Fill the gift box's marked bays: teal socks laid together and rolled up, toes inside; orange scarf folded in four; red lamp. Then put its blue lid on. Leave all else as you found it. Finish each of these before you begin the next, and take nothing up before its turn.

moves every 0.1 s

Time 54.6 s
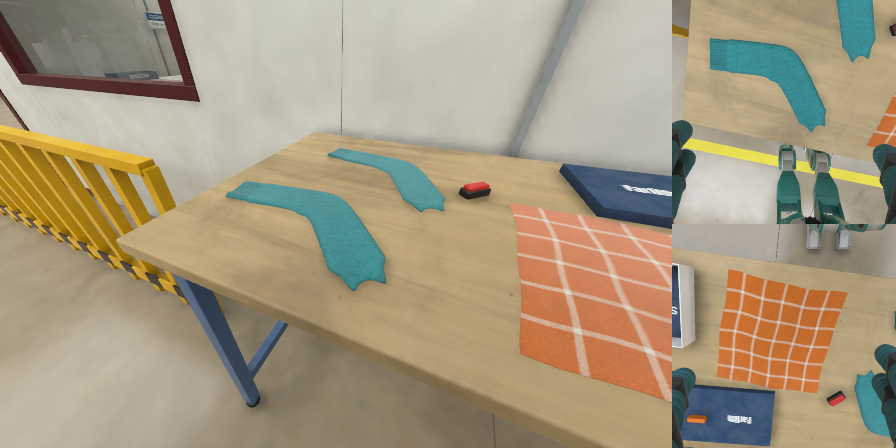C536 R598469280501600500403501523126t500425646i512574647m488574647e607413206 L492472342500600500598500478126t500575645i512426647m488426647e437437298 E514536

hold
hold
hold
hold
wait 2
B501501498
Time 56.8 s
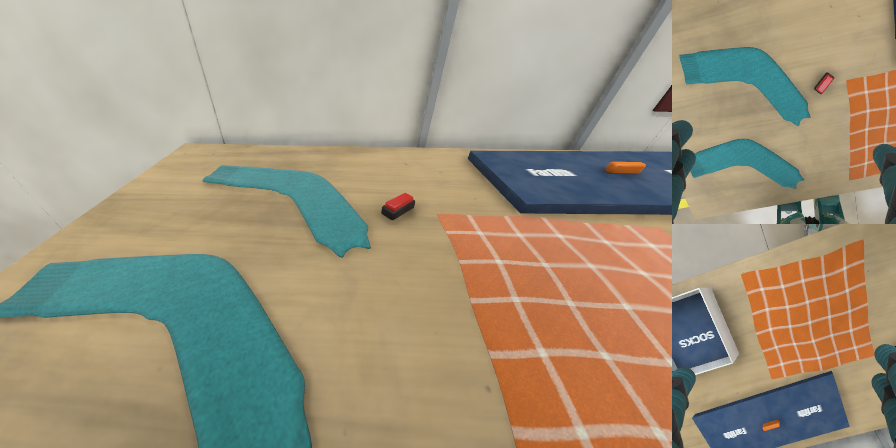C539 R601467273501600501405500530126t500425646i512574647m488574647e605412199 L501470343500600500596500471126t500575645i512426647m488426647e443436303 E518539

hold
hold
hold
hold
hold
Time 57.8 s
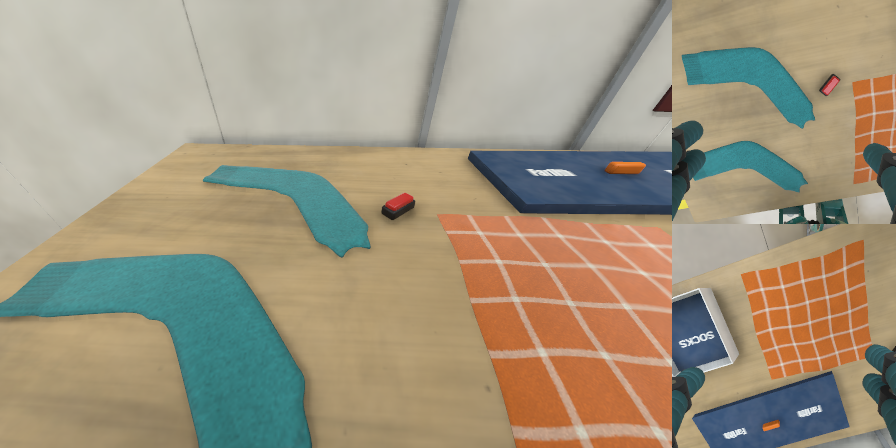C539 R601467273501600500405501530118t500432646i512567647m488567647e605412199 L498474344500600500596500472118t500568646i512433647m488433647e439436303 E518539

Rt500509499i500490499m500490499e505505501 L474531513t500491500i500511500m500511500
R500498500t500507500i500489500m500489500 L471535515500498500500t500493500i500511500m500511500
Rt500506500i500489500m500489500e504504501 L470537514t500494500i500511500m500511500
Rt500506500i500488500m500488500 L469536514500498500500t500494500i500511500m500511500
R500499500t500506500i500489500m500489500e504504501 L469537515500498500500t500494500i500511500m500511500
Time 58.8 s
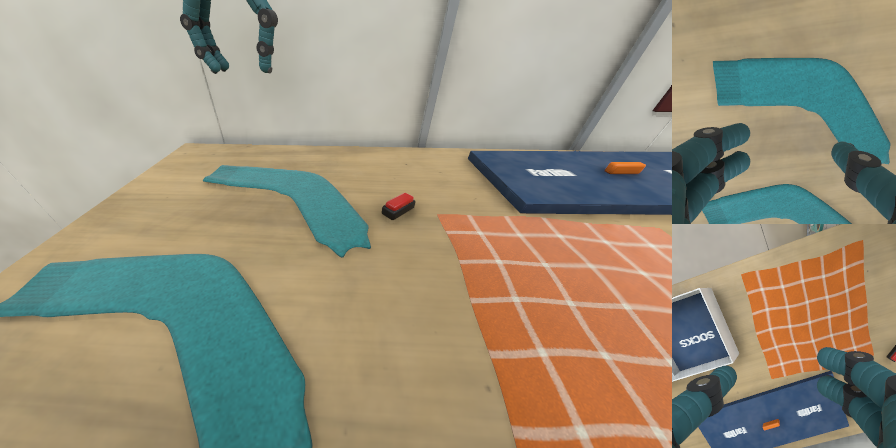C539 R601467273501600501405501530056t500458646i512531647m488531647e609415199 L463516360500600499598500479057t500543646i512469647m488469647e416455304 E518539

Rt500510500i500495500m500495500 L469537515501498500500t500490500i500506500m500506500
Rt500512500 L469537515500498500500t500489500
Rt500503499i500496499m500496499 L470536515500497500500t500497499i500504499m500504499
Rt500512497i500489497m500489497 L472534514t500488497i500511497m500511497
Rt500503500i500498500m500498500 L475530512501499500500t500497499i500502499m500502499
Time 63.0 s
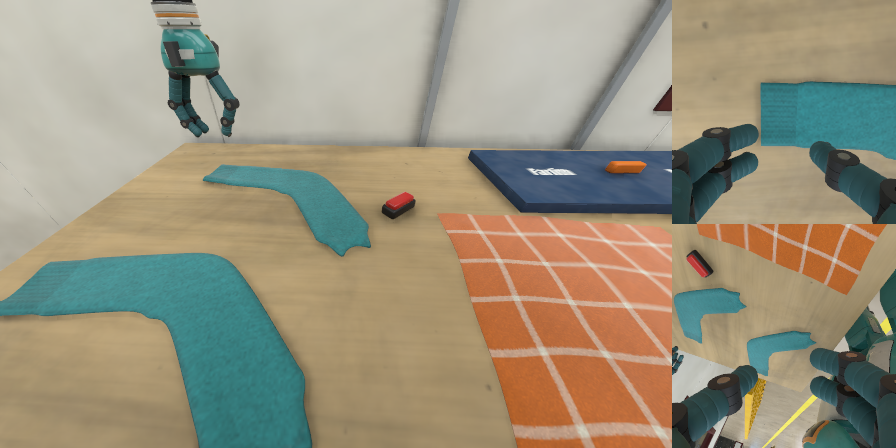C539 R560496271444581513520529406038t500472645i512527646m488527646e634458198 L442541370500600499599500484037t500528645i512473646m488473646e412469304 E518539

R483511523495496495500e494516549
R481512521495496493500e489511550
R479512520495496491500e485507550
R479511520496496490500e482502548
R479510518496497489500
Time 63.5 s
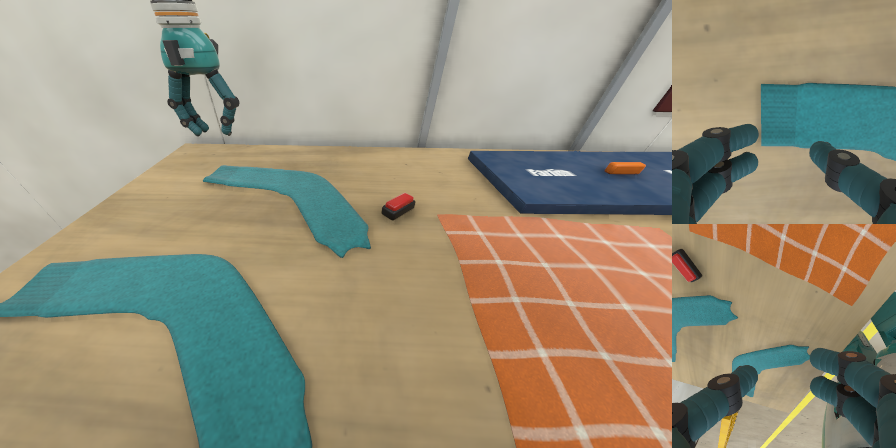C539 R550503282456590501531516406038t500472645i512527646m488527646e627464226 L442541370500600500599500484037t500528645i512473646m488473646e412469303 E518539

R480510515497497488500
R480507514499497488500
R481507513499497488500
R483506512500497488500
R484505510501498488500
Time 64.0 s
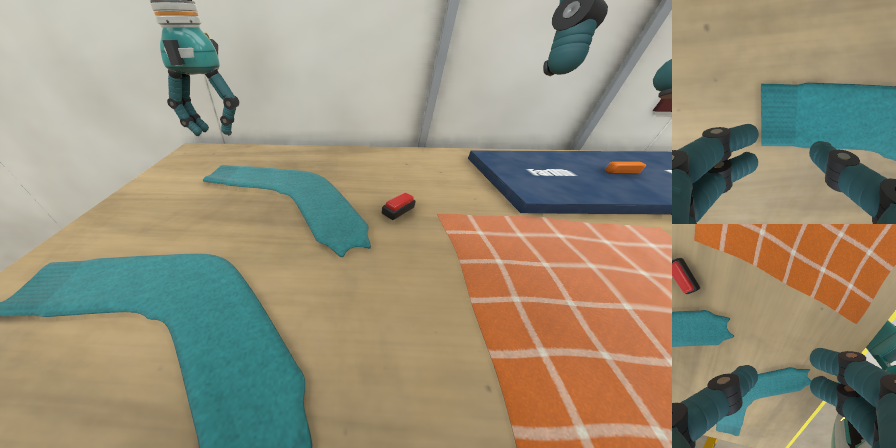C539 R540507289478598497539505408038t500472645i512527646m488527646e613462246 L442541370500600500599500484037t500528645i512473646m488473646e412469304 E518539

R486504508501499489500
R488503507501499490500
R490502507502499491500
R491502506502499492500
R493501505501499494500
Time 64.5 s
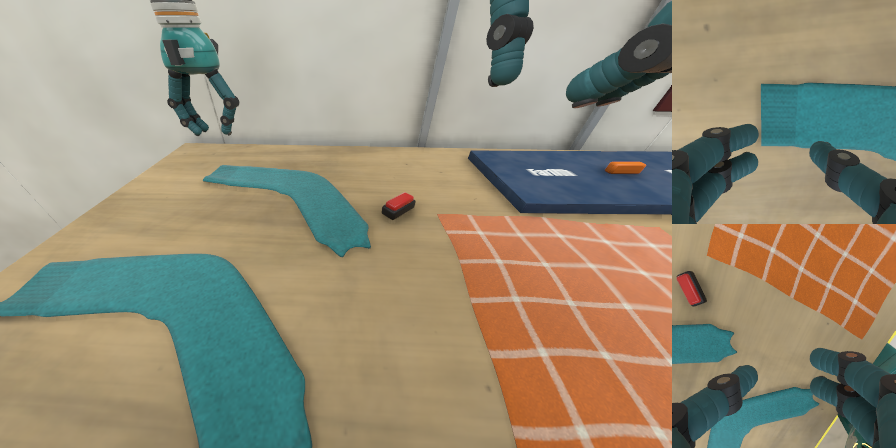C539 R534509293496600499541501409038t500472645i512527646m488527646e602458256 L442541370500600500599500484037t500528645i512473646m488473646e412469304 E518539

R495501503501499495500e490493506
R496500502501500497500
hold
R500501500500500499500
hold
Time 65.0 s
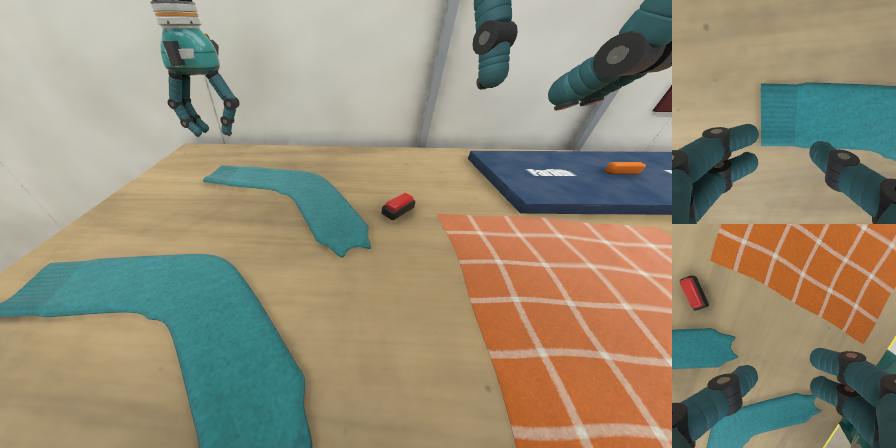C539 R533509294500600500541500409038t500472645i512527646m488527646e598457259 L442541370500600500599500484037t500528645i512473646m488473646e412470304 E518539

hold
R499501501
R495506505 L500501500
R490513510 L500503500
R485522516 L499506500
R481528521 L499506500
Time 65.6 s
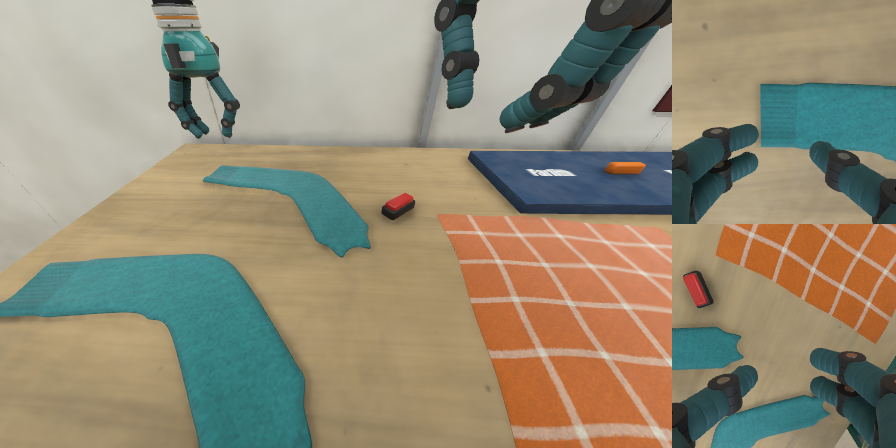C539 R529515298500600500541499409038t500472645i512527646m488527646e594460262 L442542370500600500599500484037t500528645i512473646m488473646e412470304 E518539

R478532523 L500507500
R477533524501500501500 L500507500
R477533524 L500508500
R477533524 L501507500
R477533524 L501507500
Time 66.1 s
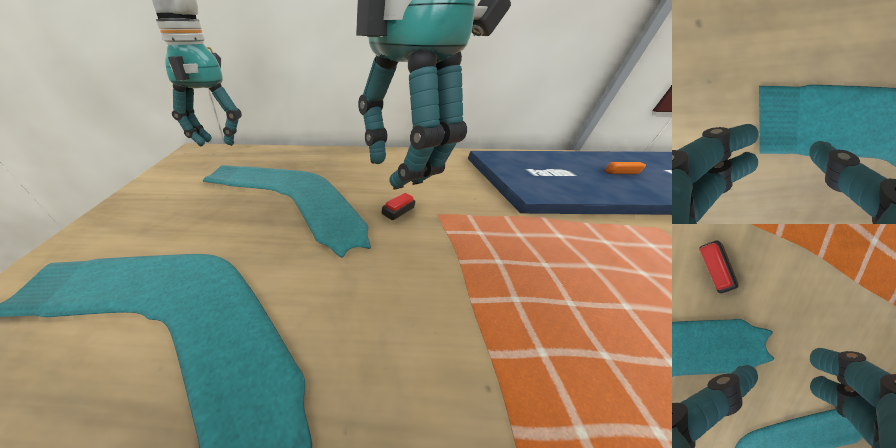C539 R517531310500600499541499409038t500472645i512527646m488527646e578471269 L442546370500600500599500484037t500528645i512473646m488473646e412472304 E518539

R477533524e465515508 L500507500
R478533522 L500507500
R481530520 L500508500
R487528514 L500513500
R493525508 L500518500
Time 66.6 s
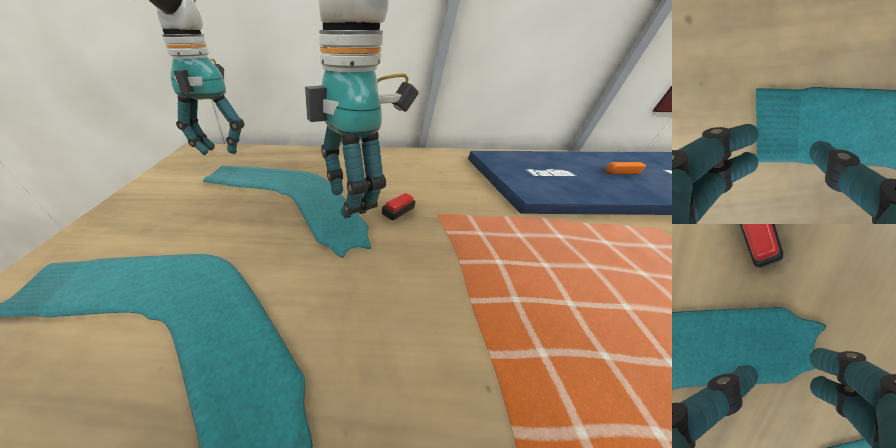C539 R505551322500600499542499409038t500472645i512527646m488527646e559480272 L442551370500600500599500484037t500528645i512473646m488473646e414475304 E518539

R497524504 L500522500
R499523502 L500523500
R500521500 L500522499
R500518500 L500518500
R500510500 L500510500
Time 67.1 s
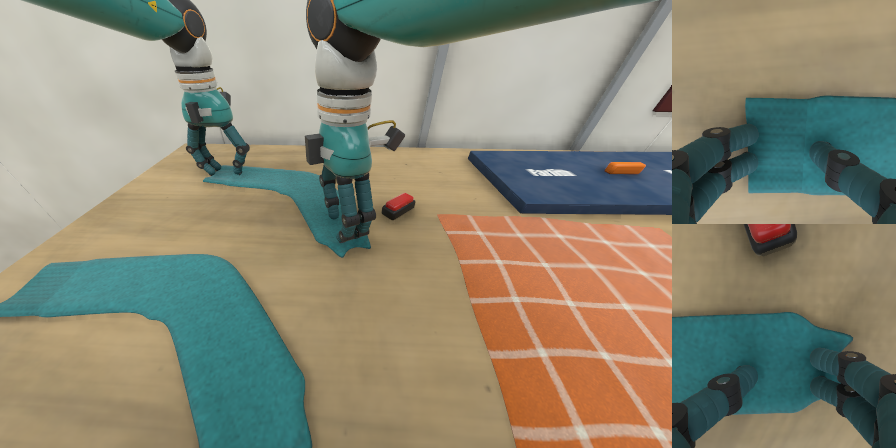C539 R505563323500600500542500409038t500472645i512527646m488527646e555487271 L442562370500600500599500484037t500528645i512474646m488474646e416481304 E518539

hold
Lm500499501
Lt500501500i500499501
Li500498501
Ri500501501m500501501 Lm500498501
Rt500504501i500496501m500496501 Lt500496500i500503501m500503501
R499502502t500504500 L501504499m500504501
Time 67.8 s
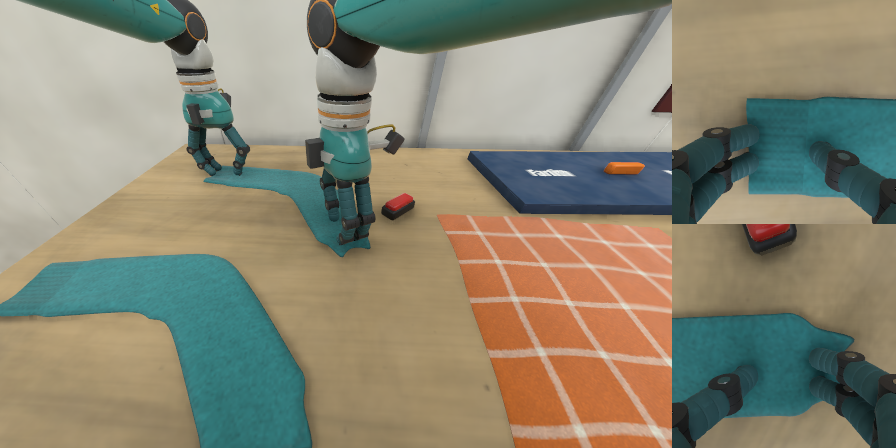C539 R505563323500600500542500409035t500473646i512525647m488525647e555487271 L442563371499600500599501484035t500526645i512475646m488474646e417481304 E518539

Rt500505500i500495500m500495500 L502504499i500504501
R498503502t500506500i500495500m500494500 L503504499t500496500i500504500m500505500
R499503503i500495500 Lt500496500i500504500m500505500
R499503503t500505500i500495500m500495500 L503504500t500496500i500504500
R499503503t500505500i500495500m500495500 L503504500t500496500i500504500m500504500
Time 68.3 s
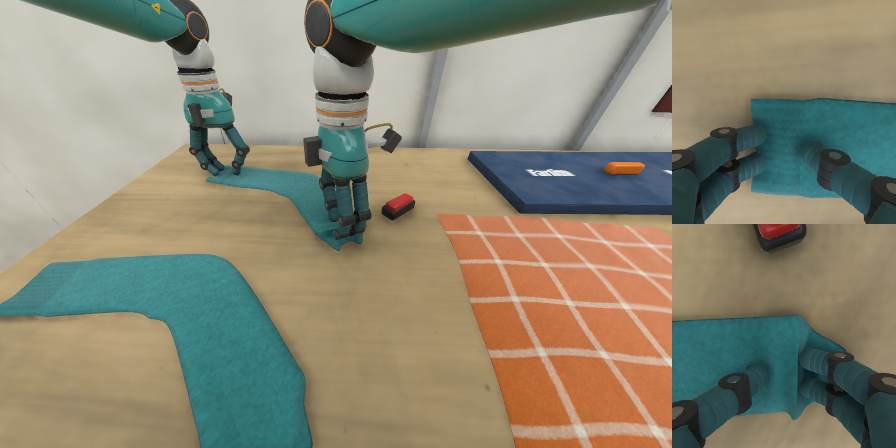C539 R504563325500600500542500409022t500480645i512519646m488518646e553487271 L442562371499600500599501484024t500521645i512479646m488480646e417481305 E518539

Rt500505500i500495500m500495500 L503504499t500496500m500504500
R499503502t500505500i500495500m500495500 L503504499t500496501i500503501
R499503502500500500500t500505500i500495500m500495500 L503504499t500496500i500503501m500504501
R499502502t500505500i500495500m500495500 Lt500495500i500503501
R499502502t500505500i500496500m500496500 L502504499t500494500i500504501m500504501
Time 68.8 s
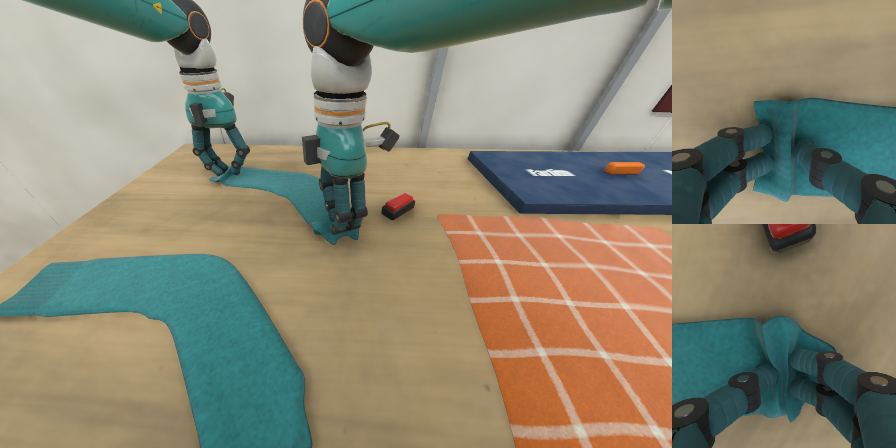C539 R503563326500600501542501409008t500487645i512512646m488511646e552487271 L443562370500600500599500484014t500515646i512484646m488485646e417481305 E518539

R499503502t500505500i500496500m500495500 L503504499t500495500i500504500m500504500
R499503502t500505500i500496500m500495500 Lt500495500i500504500m500505500
R500502502t500505500i500496500m500495500 L502504499t500494499i500504500m500505500
Rt500505500i500496500m500495500 Li500504500
R500499500t500505500i500495500m500494500 L501500499t500494499i500504500m500504500
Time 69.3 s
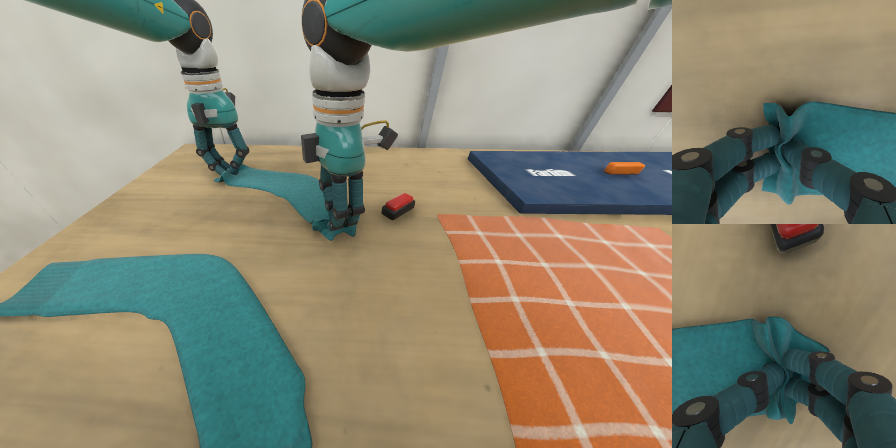C539 R503562327500600501542501409000t500491646i512507647m488507647e550487271 L444562370500600500599500484002t500508646i512489646m488490647e417481305 E518539

R500491500t500500499i500495500m500494500 L500492499t500495500i500504500m500505500
R500479500t500500499i500494500m500493499 L500480500t500495500i500504500m500505500
R500466500t500505498i500497499m500496498e507479504 L500467500t500494500i500505500m500506500
R499461500t500510496i500496497m500494496e506476504 L501461499t500498499i500506500m500507499
R500460500t500514494i500493495m500492495e505477503 L501461499i500507499m500509498
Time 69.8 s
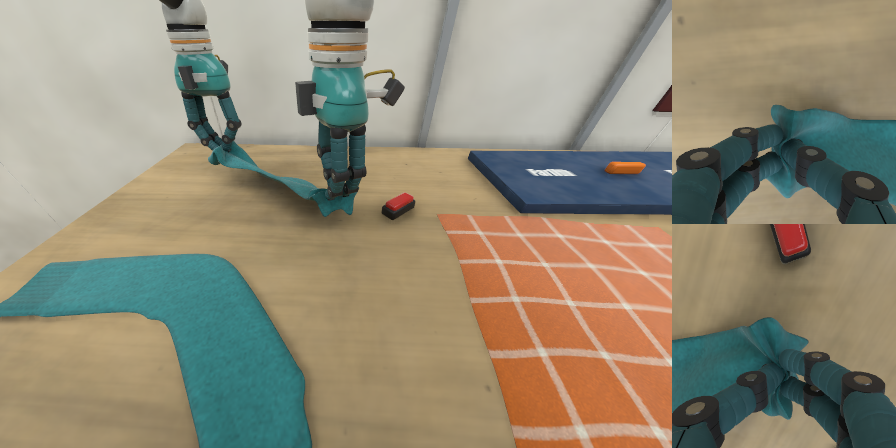C539 R503547327500600501542501409000t500491646i512505647m488504647e554479272 L445547370500600500599500484000t500508647i512492648m488493648e413474304 E518539

R499461500t500515493i500491495m500490495e504478502 L501461499i500508499m500508498
R499460500t500514494e503477502 L500459499t500494498i500504498m500505498
R499461499 L500462499t500489496i500506497m500507497
R500463500 L501464499t500484493i500509495m500510495
R500469501 L501469500t500484492i500511495m500512494
